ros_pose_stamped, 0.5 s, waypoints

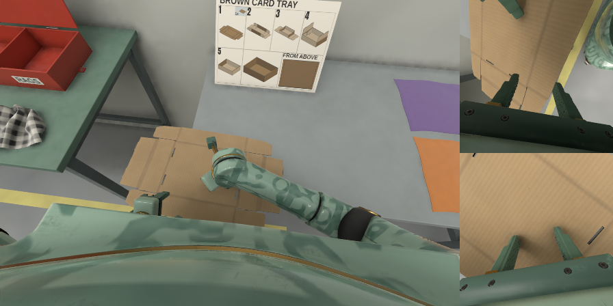R 330 77 797, 24 24 -94, 72 -70 0, 60. L 206 205 840, 51 0 -86, -86 -1 -51, 60. Base. Head 7 63. Camera 113 7 1400, 45 5 -89, 12 -99 0
right_pose: {position: {x: 0.3304, y: 0.0771, z: 0.7975}, orientation: {x: -0.907, y: -0.383, z: -0.159, w: 0.067}}
right_gripper: {position: 0.0602}
left_pose: {position: {x: 0.2062, y: 0.2048, z: 0.8403}, orientation: {x: -0.684, y: 0.679, z: -0.187, w: 0.188}}
left_gripper: {position: 0.0601}
base: {forward: 0.0000, left: 0.0000, turn_left: 0.000}
head: {pan: 0.120, tilt: 1.099}

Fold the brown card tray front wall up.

right_pose: {position: {x: 0.3234, y: 0.0836, z: 0.7933}, orientation: {x: -0.908, y: -0.384, z: -0.156, w: 0.070}}
right_gripper: {position: 0.0601}
left_pose: {position: {x: 0.2064, y: 0.2050, z: 0.8403}, orientation: {x: -0.684, y: 0.679, z: -0.187, w: 0.188}}
base: {forward: -0.0001, left: 0.0000, turn_left: 0.000}
